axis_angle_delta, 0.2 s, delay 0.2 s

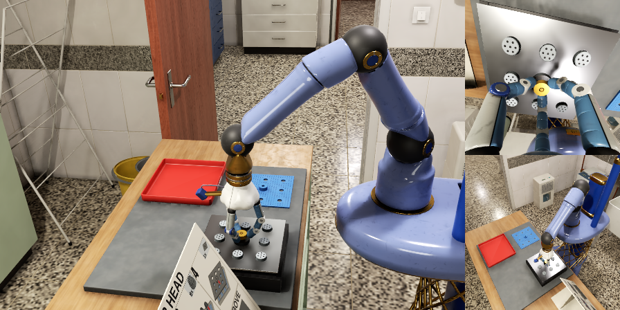R 463 198 99, 1 1 -100, -36 -93 -1, 24, tips 0 -21 147, 15 10 147, -18 10 147. Base. Camera 287 1148 841, 17 -86 -48, -98 -17 -5

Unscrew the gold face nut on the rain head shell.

position: 0.0 0.0 0.0; rotation: -0.01 0.00 1.00 52.1; gripper: 0.5; thumb: 0.0 1.7 -0.8; index: -1.8 -1.2 -1.2; middle: 2.1 -1.2 -1.2
base: 0.0 0.0 0.0
